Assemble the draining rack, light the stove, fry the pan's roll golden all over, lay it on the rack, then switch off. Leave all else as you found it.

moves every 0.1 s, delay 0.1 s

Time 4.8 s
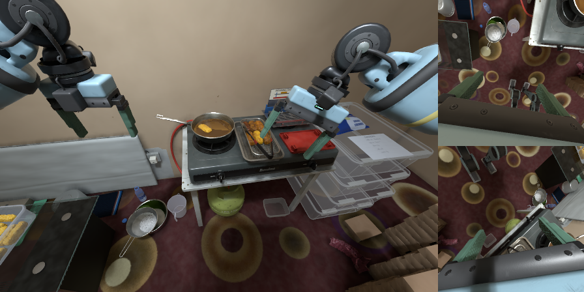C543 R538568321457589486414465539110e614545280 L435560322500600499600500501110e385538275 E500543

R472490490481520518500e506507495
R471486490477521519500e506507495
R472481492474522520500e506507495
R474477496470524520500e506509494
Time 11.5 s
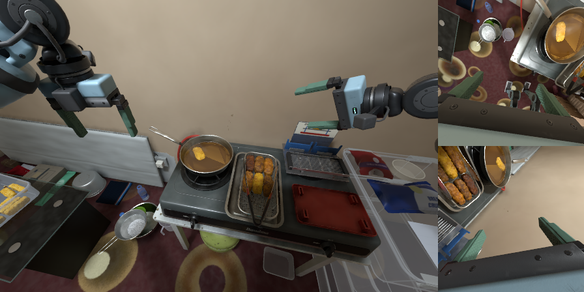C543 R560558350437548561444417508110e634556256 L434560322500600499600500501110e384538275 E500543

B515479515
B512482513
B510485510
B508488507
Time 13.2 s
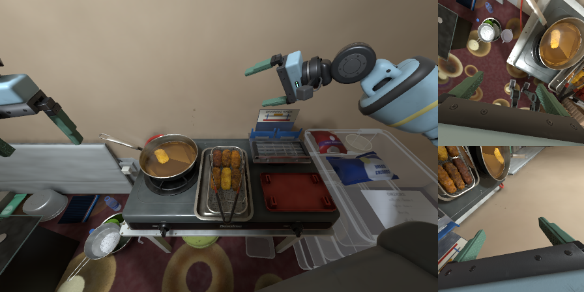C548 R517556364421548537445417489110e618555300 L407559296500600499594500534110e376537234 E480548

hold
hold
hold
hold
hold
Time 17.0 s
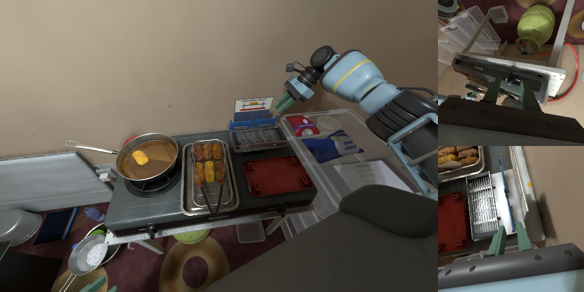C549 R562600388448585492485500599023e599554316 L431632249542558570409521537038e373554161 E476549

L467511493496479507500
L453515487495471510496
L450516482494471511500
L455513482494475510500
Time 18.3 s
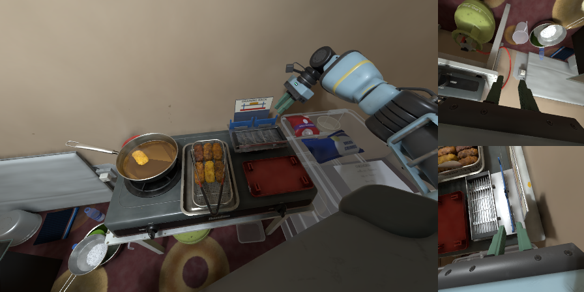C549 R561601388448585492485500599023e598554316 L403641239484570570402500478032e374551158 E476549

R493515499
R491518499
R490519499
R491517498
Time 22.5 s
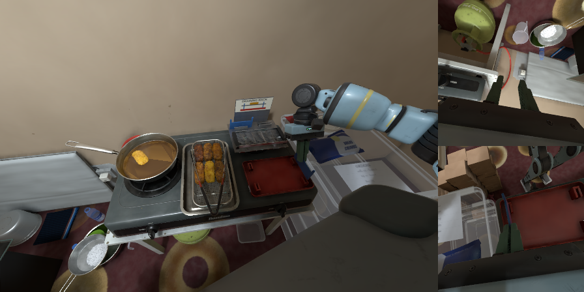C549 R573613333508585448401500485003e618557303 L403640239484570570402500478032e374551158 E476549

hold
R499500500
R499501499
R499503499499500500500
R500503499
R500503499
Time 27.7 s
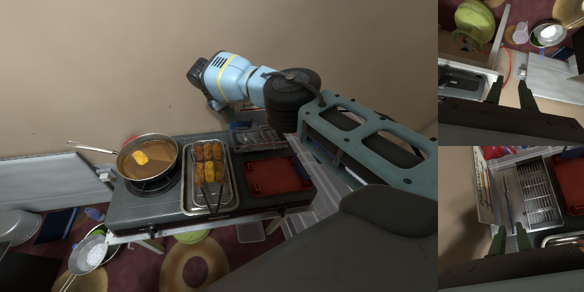C549 R516605381553585508515500401021e537545319 L403641239484570570402500478032e374551158 E476549

R511519502
R510518501
R508513501
R506509501
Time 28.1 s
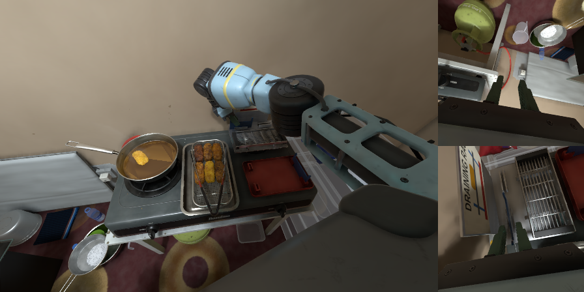C549 R521613381553585508515500401021e540549320 L403641239484570570402500478032e374551158 E476549

R503506500
R502503500
hold
hold
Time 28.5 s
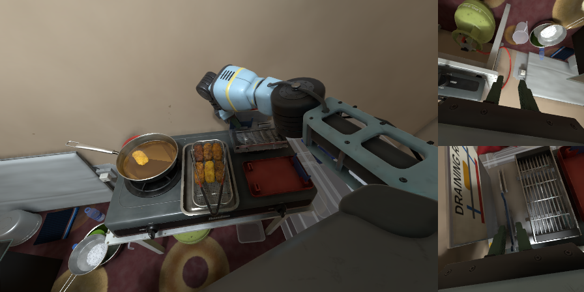C549 R522614382553585508515500401021e541550320 L403641239484570570402500478032e374551158 E476549

R500500500500500500479
hold
hold
hold
hold
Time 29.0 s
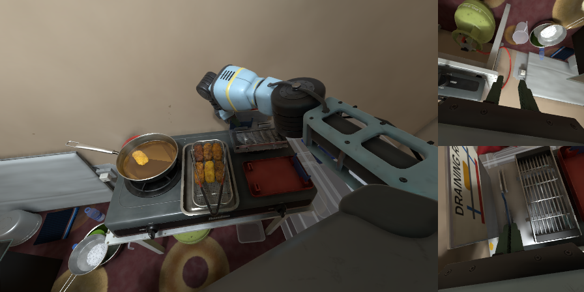C549 R522614382553585508515500401003e541550320 L403641239484570570402500478032e374551158 E476549

hold
R499496500
R499492500
R500486497500501500500e506487503
R502483492500504500500e511483504
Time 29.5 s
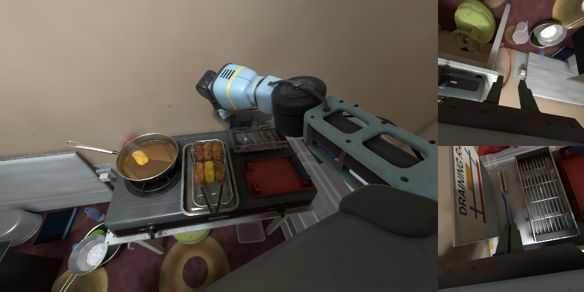C549 R521612381552585508515500401003e542547320 L403641239485570570402500478032e374551158 E476549

R503480484500509500500
R504481476499514500500
R505486467499521500500
R507490461500527500500
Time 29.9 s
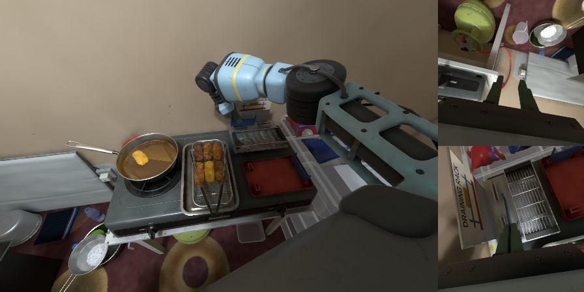C549 R523604373553585499499500400003e550541323 L403641239484570570402500478032e374551158 E476549

R507495459500530500500e525492503
R507498460500533500500e523489502
R506500461499534500500e524490501
R506501462499534501500e528492501
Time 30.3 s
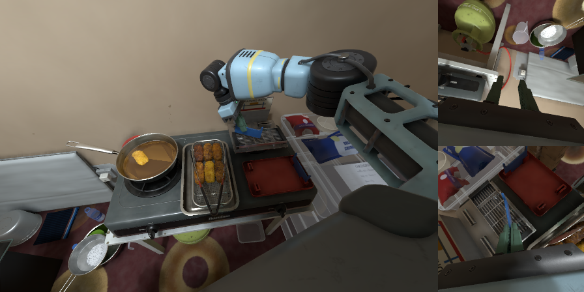C549 R526602356547585476454501411003e561537324 L403641239485570570402500478032e374551158 E476549

R506502462500534500500
R506504463500533500500
R505507465499532501500
R505510467499531501500
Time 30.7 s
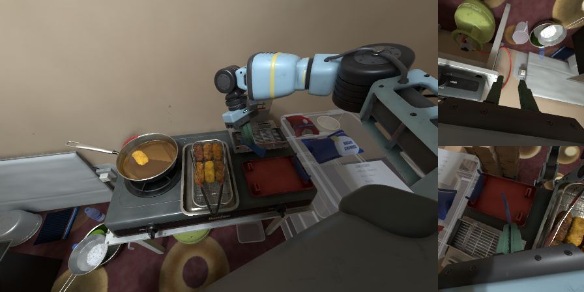C549 R528603340530585457417500444003e577537323 L403641239485570570402500478032e374551158 E476549

R505513472500526500500e532504494
R504515477500521500500e526506494
R503515483500516500500e520510495
R502514490500510501500
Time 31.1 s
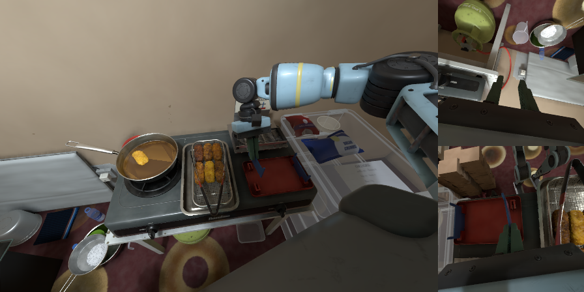C549 R530609328512585449403500478003e589540321 L403641239485570570402500478032e374551158 E476549

R501510495500505501500
R500506498
R500503500
hold
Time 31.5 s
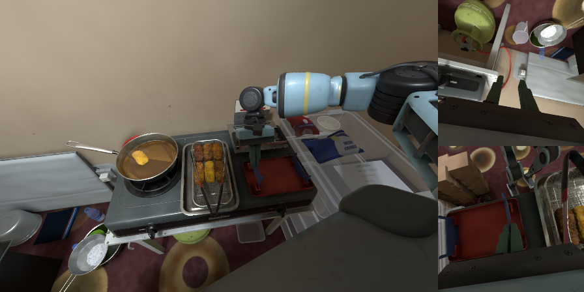C549 R531612326508585448401500484003e591542320 L403641239484570570402500478032e374551158 E476549

hold
hold
R500501500
hold
R499503499499500499500
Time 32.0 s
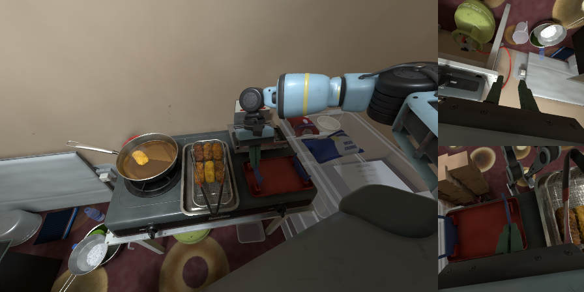C549 R531613326508585448401500484003e591542320 L403641239484570570402500478032e374551158 E476549

R499504499
R499504499
R499504499500501500500
R499505499
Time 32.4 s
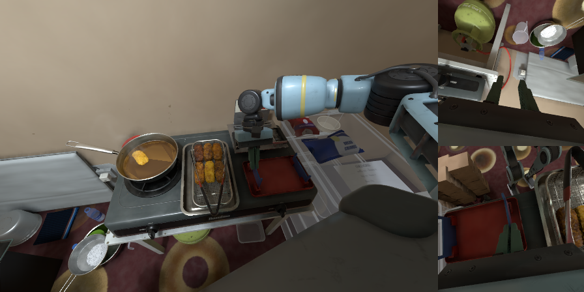C549 R530615326508585447401500485003e590543321 L403641239484570570402500478032e374551158 E476549

R500506500
R500508500
R500509500
R500509500
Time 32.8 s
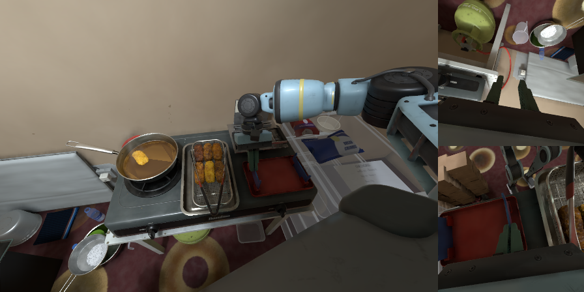C549 R530618325508585447401500485003e589544321 L403641239484570570402500478032e374551158 E476549

R500508501
R500506500
R500503500
R500501500
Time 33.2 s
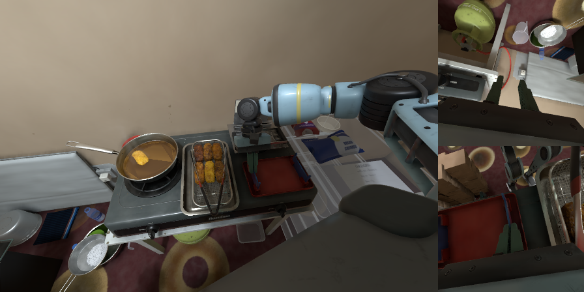C549 R530620326508584447401500485003e589546321 L403641239484570570402500478032e374551158 E476549

hold
R500501500500500500500
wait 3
R500501500500500500513
R500499501
R499494503500500500511
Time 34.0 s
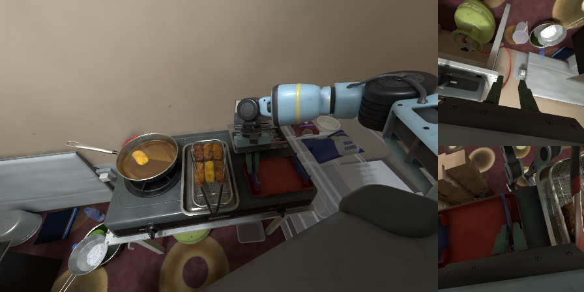C549 R530620326508584447401500485016e588546321 L403641239484570570402500478032e374551158 E476549

R499486506
R499480510501499501505e499488501
R500476514502495503500
R501475517503490505516
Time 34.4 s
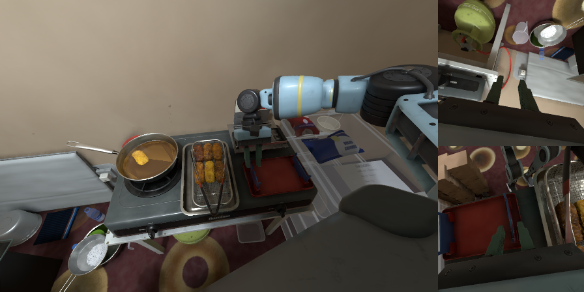C549 R530612330508585448402499482027e588542321 L403641239485570570402500478032e374551158 E476549

R503480520505484509500
R505486522506479512517
R508490523507474514500
R509493523509470515518e510495497
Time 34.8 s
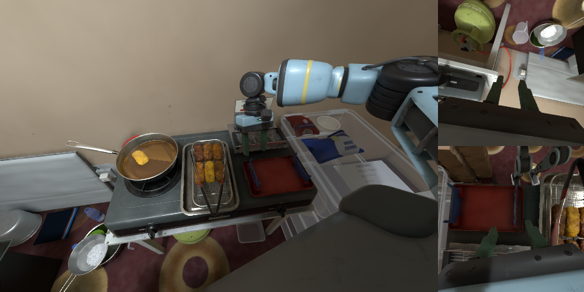C549 R532605339507591459413485452058e591539320 L403641239484570570402500478032e374551158 E476549

R508495522510469514500e511494496
R508497523510469512518e510495496
R508499524510468511500
R509501524510468509510
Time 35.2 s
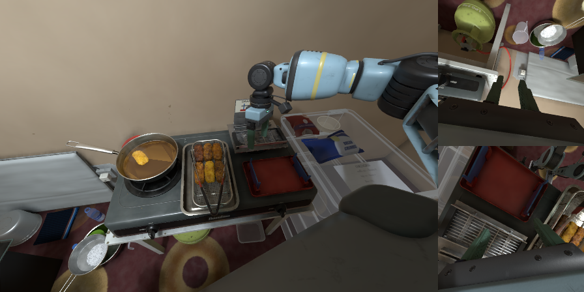C549 R536604350504597476449482416091e595537319 L403641239484570570402500478032e374551158 E476549

R509503523510468508500
R508503523510468507500
R508503521509471505500
R506503518508475503500e506498497
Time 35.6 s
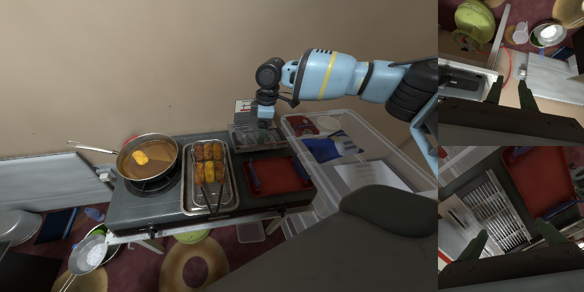C549 R540605360502600493495493400100e599539317 L403641239484570570402500478032e374551158 E476549

R504503512506482502500
R503501508504489501500
R502500504502495501500
hold
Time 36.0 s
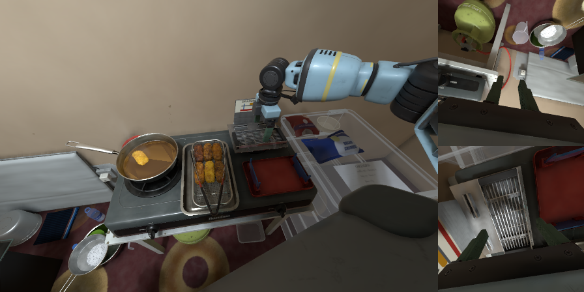C549 R541606364500600500514500401100e600538317 L403641239484570570402500478032e374551158 E476549

hold
hold
R500504500
R500509500500499500500
R499515501
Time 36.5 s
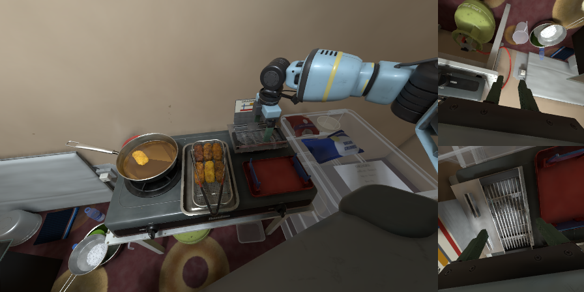C549 R541607364500600500514500401100e600539317 L403641239484570570402500478032e374551158 E476549

R499519501501499500496
R500520500
R500519500
R500513501
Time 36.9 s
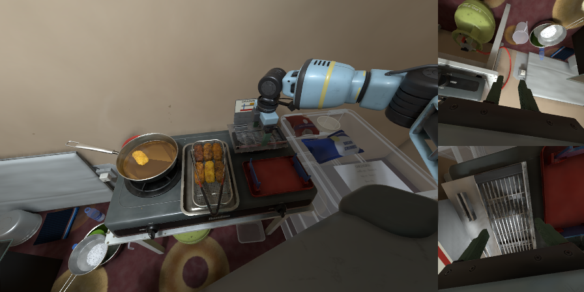C549 R541615364500600501516501401096e599543317 L403641239484570570402500478032e374551158 E476549

R500508500
R500504500
hold
hold
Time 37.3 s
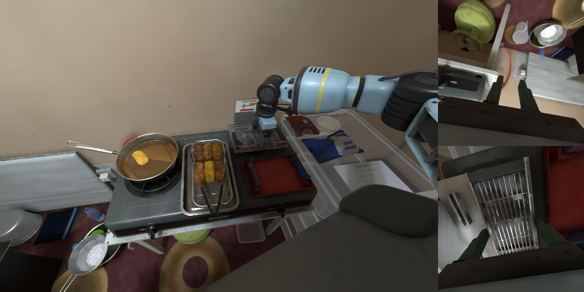C549 R541618364500600501516501401096e599544317 L403641239484570570402500478032e374551158 E476549

R500499500500500500479
hold
R500500500
hold
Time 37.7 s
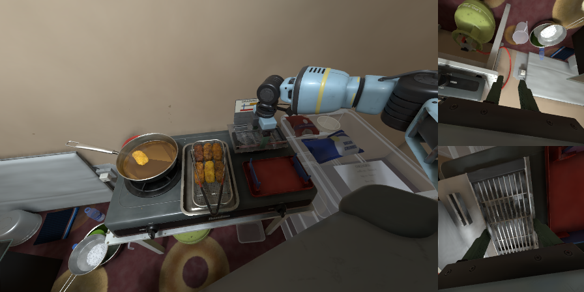C549 R541618364500600501516501401083e599544317 L403641239484570570402500478032e374551158 E476549

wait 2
R500497500500500500490
R501493500
R502487498
R503484493e506490498
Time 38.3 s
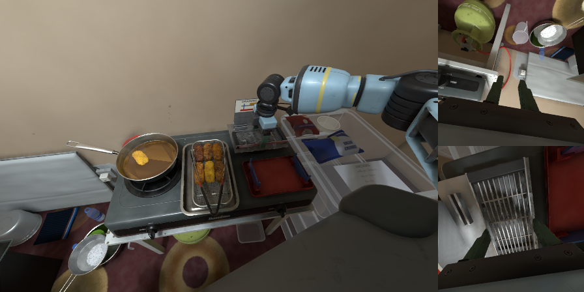C549 R541616364500600501516501401082e600543317 L403641239484570570402500478032e374551158 E476549

R507483486
R511484478
R515489470
R517494465499500500500
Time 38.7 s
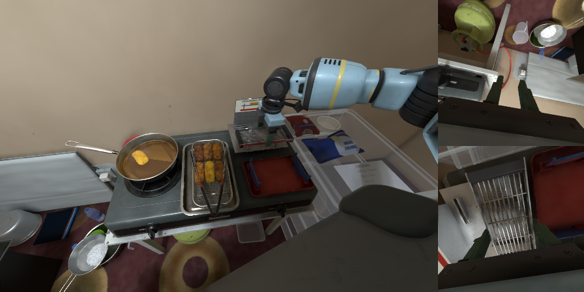C549 R545609356500600501516501401082e609539312 L403640239485570570402500478032e374551158 E476549

R517498466
R514500471
R510501479
R506501487
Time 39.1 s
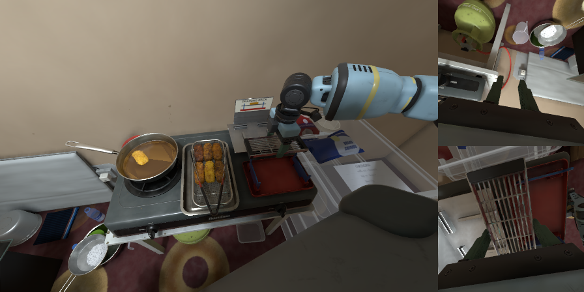C549 R552608343500600500516500401082e618540305 L403640239485570570402500478032e374551158 E476549

R503500493
hold
hold
hold
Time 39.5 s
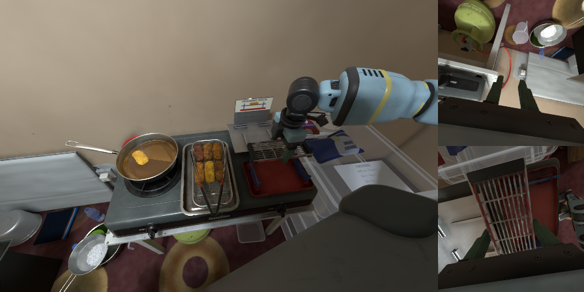C549 R553608340500600500516500401082e620540304 L403641239484570570402500478032e374551158 E476549

R500500496
R500501491e502498498
R499501484500501500500e503496497
R499501479
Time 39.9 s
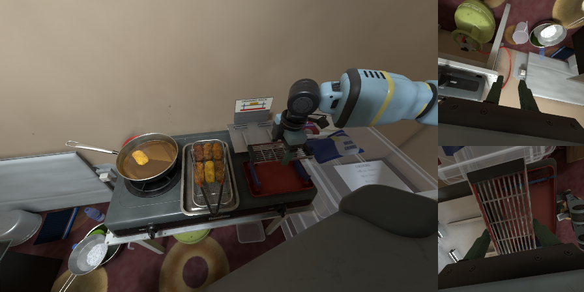C549 R553609336500600500515500401082e621539303 L403641239484570570402500478032e374551158 E476549

R499503477
R499506478499500500500
R499508483
R499510490
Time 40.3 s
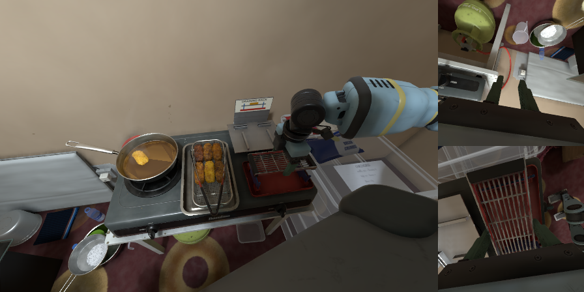C549 R552611327500600500515500401082e623540301 L403641239485570570402500478032e374551158 E476549

R500511495
R500512498
R500512500
R500510501
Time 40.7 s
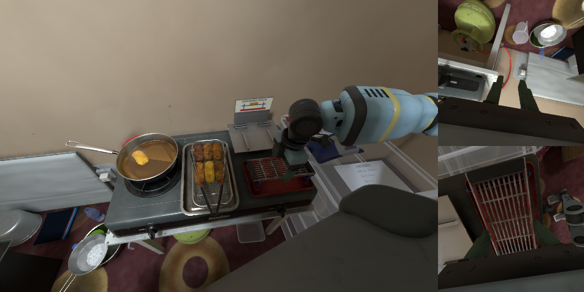C549 R552617326500600499515499401082e622542302 L403641239484570570402500478032e374551158 E476549

R500507500
R500504500
hold
hold
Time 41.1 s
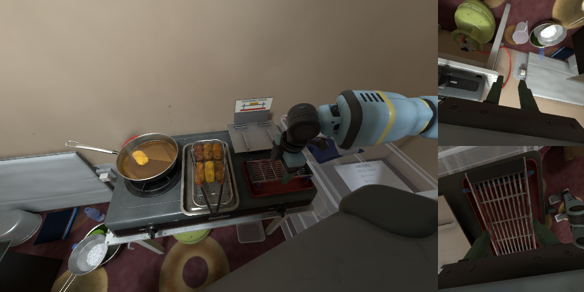C549 R552618326500600500515500401082e622543302 L403641239484570570402500478032e374551158 E476549

hold
R500503500499500500510
R500503500499500500504
hold
hold
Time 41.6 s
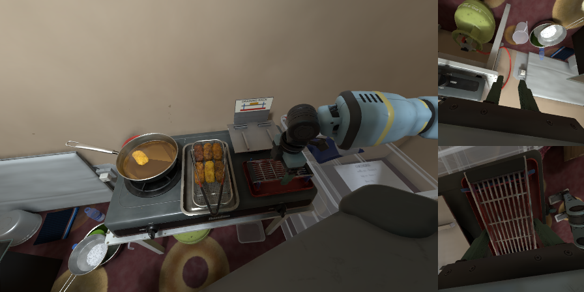C549 R552619326500600500515500401086e622543302 L403641239484570570402500478032e374551158 E476549

R500499499500500500510
R500494500
R500489500
R500481500500500500497
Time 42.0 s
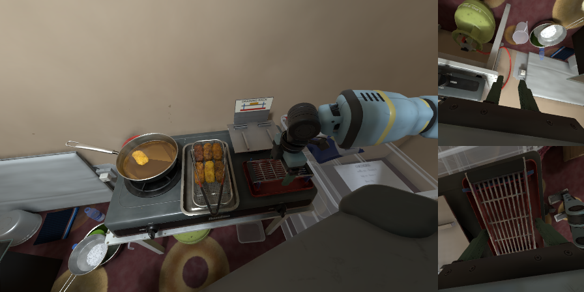C549 R552617326500600500515500401096e622542302 L403641239484570570402500478032e374551158 E476549

R500474500500500500494
R500472500
R500473500
R500480500
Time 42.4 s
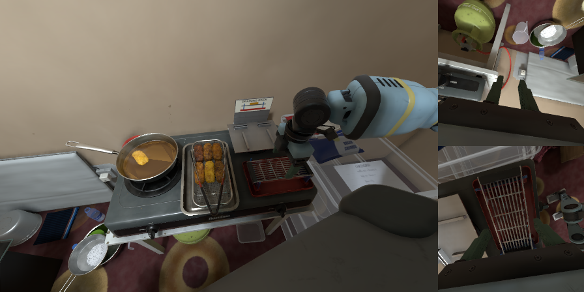C549 R552605326500600500515500401090e624540300 L403641239484570570402500478032e374551158 E476549

R500487500
R500494500
hold
hold
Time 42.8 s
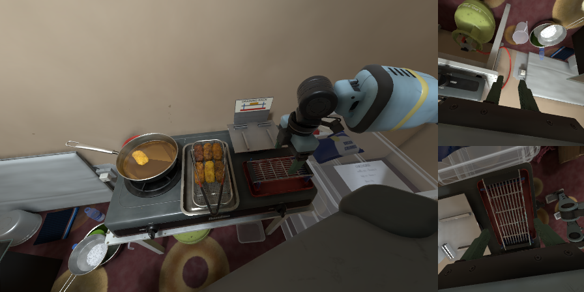C549 R552601326500600500515500401090e624539300 L403641239484570570402500478032e374551158 E476549

B496502504
B485506515
R500499499 B470511529
B458515540
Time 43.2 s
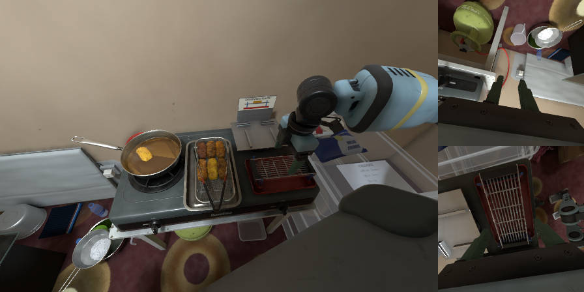C549 R552602326500600499515499401090e624539299 L403641239484570569402500478032e374551157 E476549

B454517544
B457515540
B468511531
B483506517
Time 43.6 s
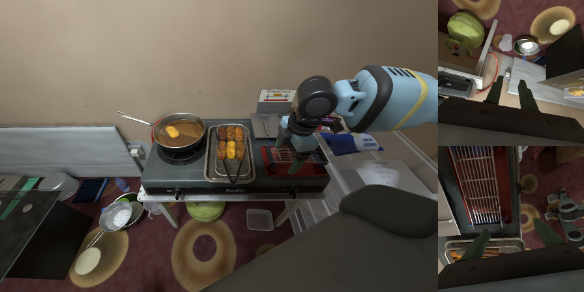C549 R552601326500600500515500401090e624539301 L403641240485570570402500478032e374551159 E476549

hold
hold
hold
hold
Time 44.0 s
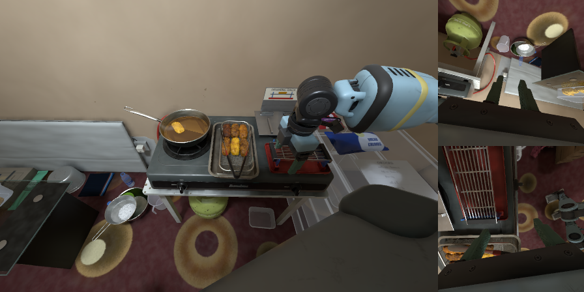C549 R552602326500600500515500401090e624539300 L403641239484570570402500478032e374551158 E476549

hold
hold
L501500501
R497499502502497499500 L505500504501500500500
R493499504505493499500 L510499509503501500500
